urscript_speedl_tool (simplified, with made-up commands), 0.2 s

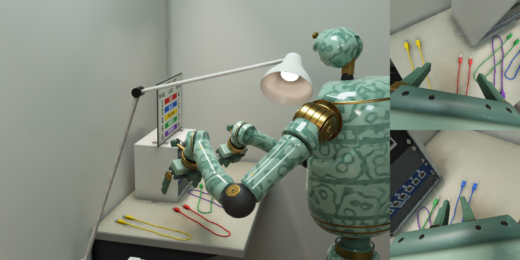R 113 621 1905, -34 77 54, 84 -1 54, 27. L -48 598 1591, -28 86 43, 85 1 53, 110. Base. Camera 1534, 0 24 97, 100 0 0

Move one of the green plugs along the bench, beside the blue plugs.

right: speedl(in_tool([-0.065, -0.144, 0.020, -0.48, -0.24, 0.60]), a=5)
right: rq_move(193)
left: speedl(in_tool([0.000, 0.000, 0.000, 0.00, 0.00, 0.00]), a=5)
left: rq_move(0)
set_base([0.000, 0.000, 0.00])
